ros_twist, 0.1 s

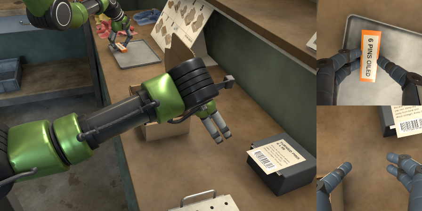R 524 -97 123, 50 6 -86, 0 -100 -7, 60, tips 0 -39 145, 12 37 146, -12 38 146. L 417 664 24, -7 13 -99, 97 24 -4, 24, tips 0 21 144, 12 -21 146, -12 -20 146. Base. Camera 247 -534 554, 23 77 -60, 96 -29 0

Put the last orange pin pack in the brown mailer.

right_twist: {linear: {x: 0.000, y: 0.000, z: 0.000}, angular: {x: 0.00, y: 0.00, z: 0.00}}
right_gripper: {position: 0.060}
right_thumb: {thumb_x: 0.000, thumb_y: 0.000, thumb_z: 0.000}
right_index: {index_x: 0.000, index_y: 0.000, index_z: 0.000}
right_middle: {middle_x: 0.000, middle_y: 0.000, middle_z: 0.000}
left_twist: {linear: {x: -0.001, y: -0.010, z: 0.142}, angular: {x: -0.01, y: 0.01, z: -0.04}}
left_gripper: {position: 0.010}
left_thumb: {thumb_x: 0.000, thumb_y: 0.000, thumb_z: 0.000}
left_index: {index_x: 0.000, index_y: 0.000, index_z: 0.000}
left_middle: {middle_x: 0.000, middle_y: 0.000, middle_z: 0.000}
cmd_vel: {linear: {x: 0.000, y: 0.000}, angular: {z: 0.00}}
